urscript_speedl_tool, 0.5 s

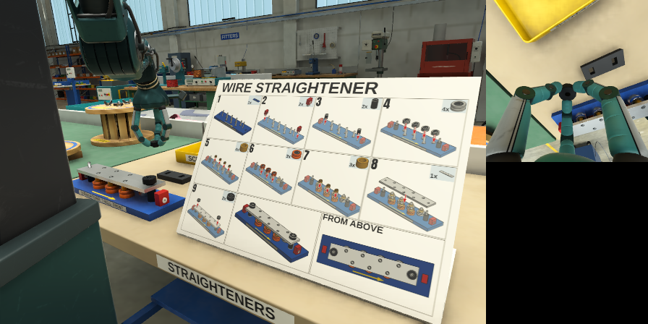R -258 200 932, 0 100 -4, -3 -4 -100, 23, tips 0 -18 152, 17 10 152, -19 11 152. Base. Camera 295, -1 28 96, 100 5 0

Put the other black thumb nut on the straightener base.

speedl(in_tool([-0.167, 0.114, -0.021, 0.00, 0.02, -0.37]), a=5)
rq_move(241)
set_thumb([0.000, 0.004, -0.002])
set_index([-0.004, -0.002, -0.004])
set_middle([0.004, -0.002, -0.004])
set_base([0.000, 0.000, 0.000])
